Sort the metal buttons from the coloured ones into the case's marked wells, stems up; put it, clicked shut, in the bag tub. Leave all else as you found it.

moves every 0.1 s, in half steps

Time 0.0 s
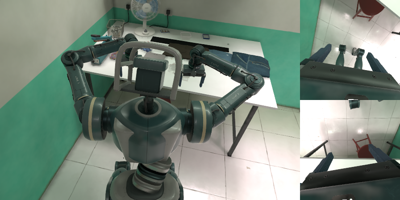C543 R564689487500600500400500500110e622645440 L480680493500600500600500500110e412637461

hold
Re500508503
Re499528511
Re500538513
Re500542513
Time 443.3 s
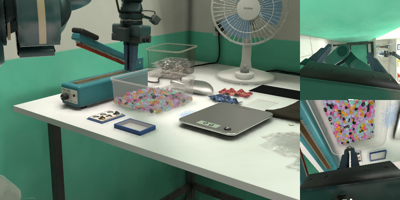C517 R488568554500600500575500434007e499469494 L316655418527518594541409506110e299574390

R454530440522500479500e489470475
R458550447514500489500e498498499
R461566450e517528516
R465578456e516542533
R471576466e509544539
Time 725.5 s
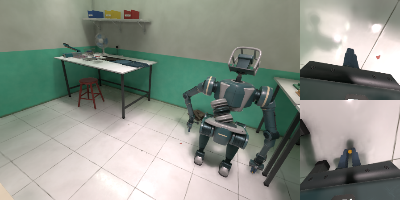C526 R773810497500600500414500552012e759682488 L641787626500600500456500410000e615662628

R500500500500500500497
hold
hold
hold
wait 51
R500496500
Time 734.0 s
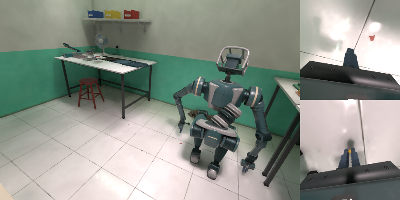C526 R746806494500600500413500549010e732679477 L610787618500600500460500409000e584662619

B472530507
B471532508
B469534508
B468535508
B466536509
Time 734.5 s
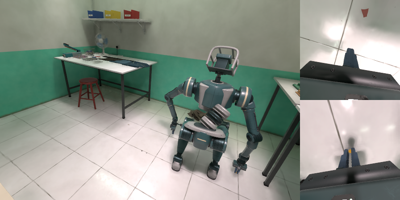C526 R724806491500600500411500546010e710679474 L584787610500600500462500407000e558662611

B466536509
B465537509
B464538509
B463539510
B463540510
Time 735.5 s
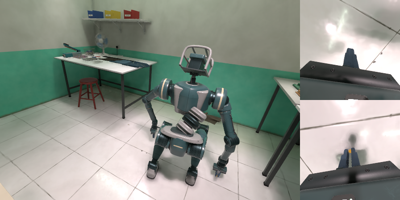C526 R671806480500600500408500539010e659679462 L523787589500600500469500405000e497662588

B463540510
B463540510
B464539509
B464538509
B465537509
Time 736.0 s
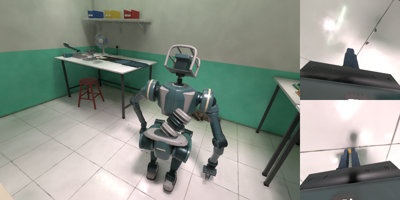C526 R645806473500600500407500536010e633679455 L493788577500600500473500404000e467662575

B466536509
B467535509
B468534508
B469533508
B471531508
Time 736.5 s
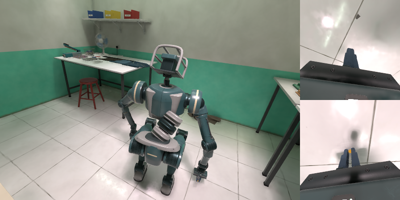C526 R622806466500600500406500533010e611679447 L467787565500600500476500403000e440662562

B473530508
B475528507
B475526506
B477524506
B479522505
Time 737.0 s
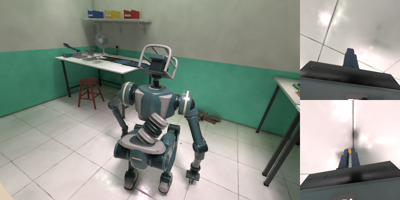C526 R604806460500600500405500531010e593679441 L446787555500600500478500402000e420662551

B481521505
B483518504
B486516504
B488514503
B489512503
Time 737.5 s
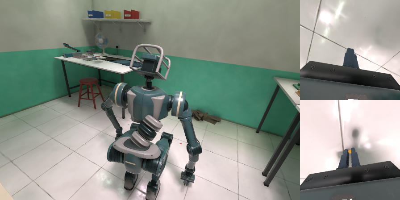C526 R593806457500600500404500529010e582679437 L434787549500600500480500402000e407662545

B491509502
B494506502
B496504501
hold
B500502501
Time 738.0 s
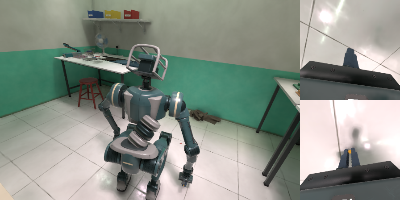C526 R589806455500600500404500529010e579679435 L429787546500600500480500402000e403662542

B502503502
B503506503
B504509504
B505511506
B507513507
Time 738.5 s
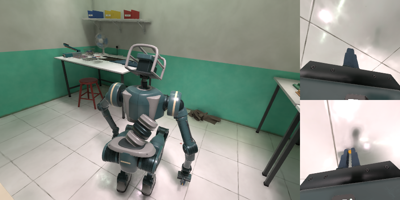C526 R586806458500600500404500528010e576679439 L426787547500600500481500402000e399662544

B508516509
B509519510
B510521511
B512523512
B513525513
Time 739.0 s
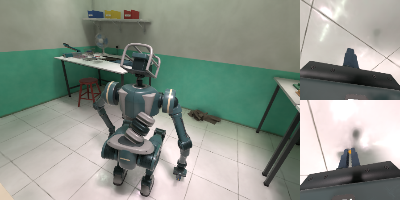C526 R579806469500600500403500524010e569679450 L415787552500600500485500401000e388662548

B513528515
B514530516
B515531516
B516532517
B517534518
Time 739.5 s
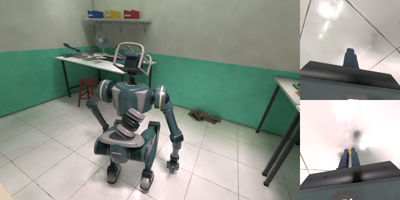C526 R566806485500600500402500519010e556679466 L398787559500600500490500400000e370662553

B518536519
B518536519
B518537520
B519539521
B519541521
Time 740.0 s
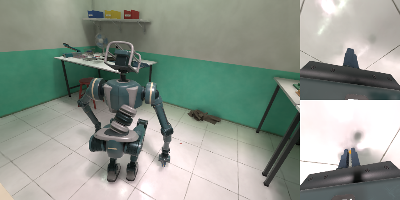C526 R546806507500600500401500511010e540679486 L373787567500600500499500400000e348662558

B520541521
B520541522
B520541522
B520541522
B520540521
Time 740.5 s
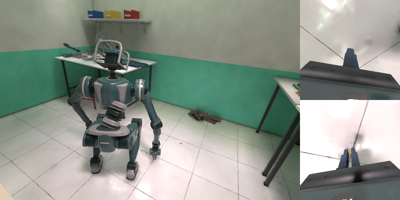C526 R524806527500600500400500503010e520679505 L347787573500600500507500400000e322662562

B519540521
B519541521
B519540521
B519538521
B519537520
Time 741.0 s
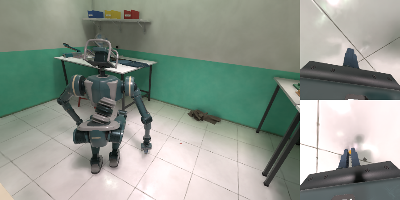C526 R504806543500600500400500495010e499679523 L323788576500600500514500401000e298662564

B518537519
B517536519
B516534518
B516532517
B515530516
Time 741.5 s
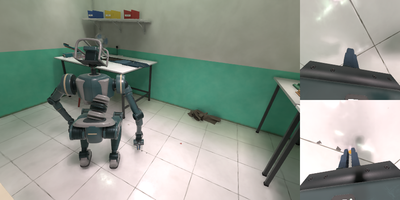C526 R481806559500600500401500488010e480679537 L298787578500600500521500402000e276662564

B514529515
B513527514
B513525513
B511522512
B510520511
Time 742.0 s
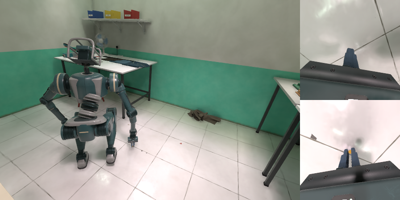C526 R465806569500600500402500483010e464679547 L281787578500600500526500404000e260662563

B509518510
B508515508
B507513507
B505511506
B504508504
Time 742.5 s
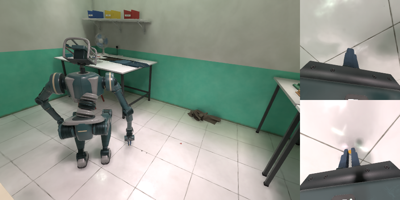C526 R455806574500600500402500480010e456679552 L271788578500600500529500404000e250662562

B503505503
hold
B501502501
B504503501
B510507502
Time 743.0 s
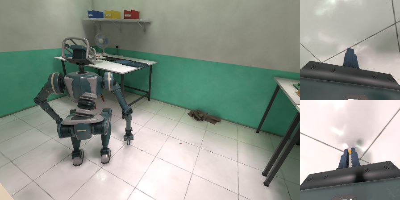C526 R453806575500600500402500479010e453679553 L269787578500600500530500405000e248662562

B516510504
B520514506
B524517507
B529520508
B533523509
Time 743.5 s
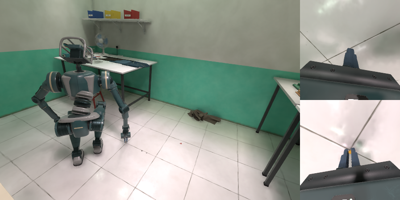C526 R442806587500600500403500477010e443679565 L258787586500600500532500405000e238662569

B537526510
B541529512
B544530513
B547533513
B549534514
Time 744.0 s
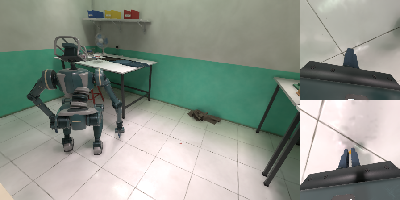C526 R420806608500600500404500473010e422679587 L236787599500600500536500407000e216662582

B552536515
B554538515
B556539515
B557540516
B558541517
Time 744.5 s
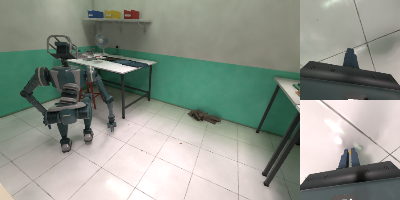C526 R389806635500600500406500467010e393679614 L207787616500600500541500409000e188662597

B558541517
B558541516
B557540516
B557540516
B555539516
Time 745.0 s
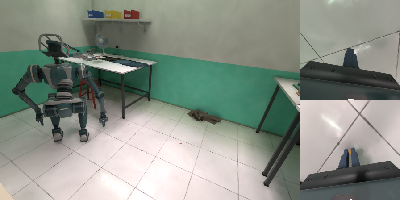C526 R358806659500600500408500462010e360679641 L177787630500600500546500411000e156662611

B553537515
B551535514
B549534514
B545532513
B542530512
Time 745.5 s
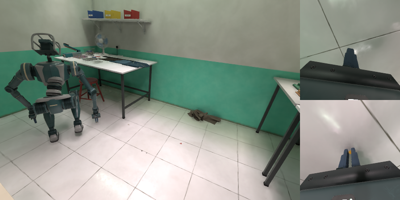C526 R327806682500600500410500457010e330679662 L148787642500600500551500414000e128662622

B539527511
B536524510
B532521509
B527519507
B522516506
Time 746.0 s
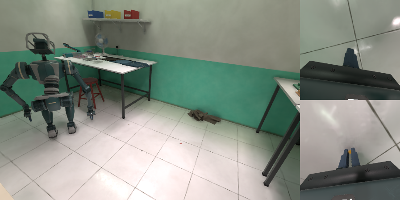C526 R304806696500600500411500453010e309679676 L127788649500600500554500416000e109662629

B518512505
B513509504
B508505502
hold
hold
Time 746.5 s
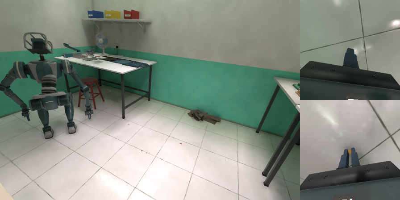C526 R295806701500600500412500452010e302679680 L118788652500600500556500417000e103662631

hold
hold
L500498500
R500494500e500494500 L500494500e500494500
R500486500e500486500 L500486500e500486500
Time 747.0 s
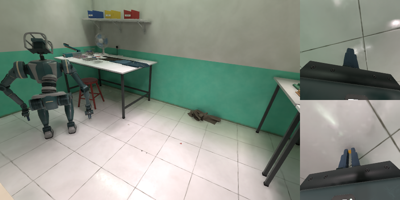C526 R296805701500600500412500452010e303678680 L119786652500600500556500417000e103661631

R500476500e500476500 L500478500e502478501
R500470500e499470502 L500470500e502470501
R500462500e499462502 L500462500e500462500
R499456502e502456497 L500456500e498456499
R500448500e510452492 L500448500e493450496
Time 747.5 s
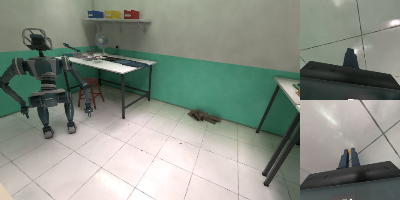C526 R296795701500600500412500452010e303669680 L118777652500600500556500417000e103652631

R498450499e509454494 L500452500e495454497
R500454500e505454496 L499454502e498456499
R500458500e500458500 L502458501e500458500
R500458500e499458502 L500458500e500458500
R500458500e499458502 L501458498e500458500
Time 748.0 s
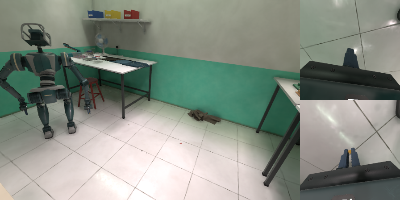C526 R296782701500600500412500452010e304657679 L118764652500600500556500417000e102640630

R500458500e500458500 L500458500e500458500
R500460500e497460501 L500460500e502460501
R502458501e500458500 L500458500e500458500
R499460502e499460502 L501460498e502460501
R501456498e501458498 L500456500e500458500
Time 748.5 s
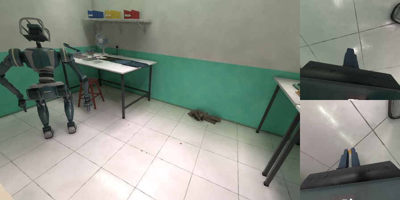C526 R296771701500600500412500452010e304646679 L118753652500600500556500417000e102629630

R500458500e500458500 L500460500e502458501
R500456500e500456500 L500456500e500458500
R499458502e498458503 L500458500e502458501
R500458500e499458502 L500458500e500458500
R500460500e497460501 L500460500e502460501
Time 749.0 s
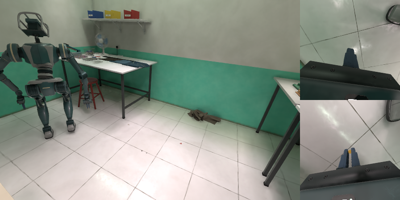C526 R295759701500600500412500452010e304634679 L119741652500600500556500417000e102617630

R501458498e500458500 L500458500e500458500
R500458500e500458500 L502458501e500458500
R500458500e501458498 L500456500e500458500
R500458500e500458500 L500458500e500458500
R500460500e499460502 L500460500e502460501
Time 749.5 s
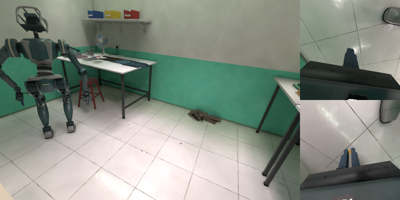C526 R296748701500600500412500452010e304623679 L119730652500600500556500417000e102606630

R500458500e500458500 L500460500e502458501
R500458500e500458500 L500458500e500458500
R500458500e500458500 L500458500e500458500
R500458500e500458500 L500456500e500458500
R500458500e500458500 L500458500e500458500
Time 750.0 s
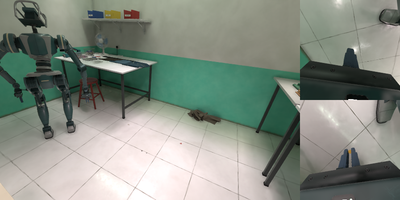C526 R296737701500600500412500452010e304612679 L119719652500600500556500417000e102595630

R500462500e496460502 L500462500e503460502
R500470500e489466509 L500470500e508466506
R498478499e489474509 L500478500e507474504
R500486500e495484504 L500486500e503486502
R500494500
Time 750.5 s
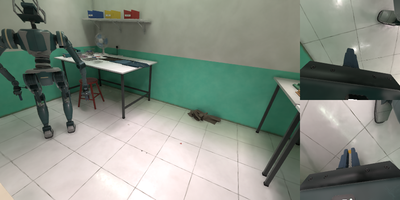C526 R296731701500600500412500452010e302604681 L119712652500600500556500417000e103587631

hold
hold
hold
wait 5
Re507496512
Re512494525
